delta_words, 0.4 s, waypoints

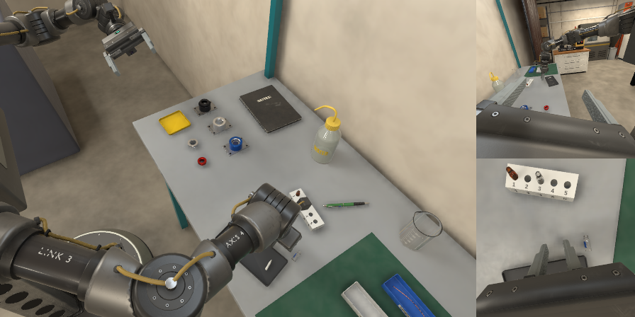R 119 791 338, 20 96 22, 74 0 -68, 30. L -292 532 756, 49 10 -86, -84 32 -44, 110. Camera 822, 0 80 60, 100 -1 0

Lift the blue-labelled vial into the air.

R right 39 up 8 near 41 tipaway 0 open 1 L right 0
